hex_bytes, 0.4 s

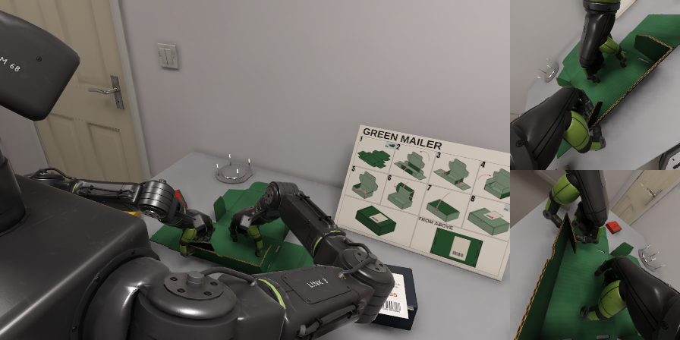R -32 651 730, 0 100 0, -74 0 68, 46, tips 15 5 124, 16 88 125, 6 44 73, -10 40 65, -21 39 59. L -153 631 692, -5 100 -5, -56 -7 -82, 17, tips 16 -23 106, 18 -66 107, 6 -44 69, -10 -40 61, -21 -40 55. Base. Camera 1488, -1 50 87, 100 1 0

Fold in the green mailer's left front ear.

8008008008008008007F38008008008008008008008008008008008008008008007FC7FB7FA800800800E0580C7E780380C8268038008007F07FB7F47F67FA8017F2800800800
